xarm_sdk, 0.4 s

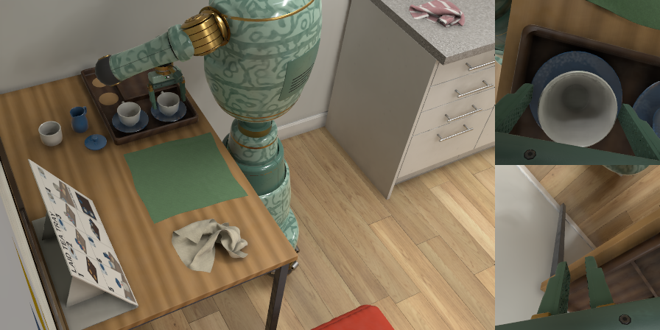R 331 -101 889, 20 17 -97, -65 76 0, 20. L 275 162 828, -23 10 -97, 41 91 0, 102. Base. Camera -918 1353 2301, 39 -56 -73, -78 -62 6
right.set_servo_cartesian([331.2, -100.6, 888.9, -180.0, 15.2, -139.5])
right.set_gripper_position(155)
left.set_servo_cartesian([274.5, 161.9, 827.8, -180.0, -14.4, 155.7])
left.set_gripper_position(788)
base.move(0.0, 0.0, 0.0)

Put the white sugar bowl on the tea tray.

right.set_servo_cartesian([331.1, -100.5, 888.9, -180.0, 15.2, -139.5])
left.set_servo_cartesian([291.7, 181.8, 887.3, -180.4, -14.4, 152.4])
left.set_gripper_position(812)
